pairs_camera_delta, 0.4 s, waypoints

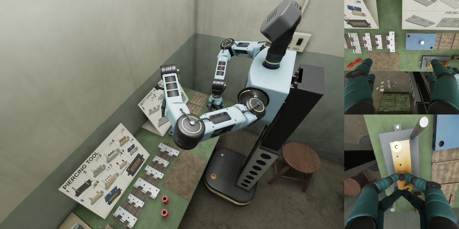R 293 -34 1161, 9 65 75, -80 -41 45, 7, tips 19 -11 131, 19 12 131, -19 7 129, -19 -6 129. L 2 -38 883, 8 66 75, 49 -68 54, 112, tips 19 66 131, 19 -66 131, -19 -66 131, -19 66 131. Base. Camera 1002, -8 -65 -75

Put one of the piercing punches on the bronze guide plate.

R: position x=-10 y=+42 z=-3 rotation rx=-0.5 ry=-1.1 rz=-0.9 grip=-7 thumb thumb_x=+0 thumb_y=+5 thumb_z=-2 index index_x=+0 index_y=-8 index_z=-3 middle middle_x=+0 middle_y=-3 middle_z=-2 ring ring_x=+0 ring_y=+3 ring_z=-1 | L: position x=+0 y=+1 z=+0 rotation rx=+0.1 ry=+0.0 rz=+0.0 | base forward=+0 left=+0 turn_left=+0.0
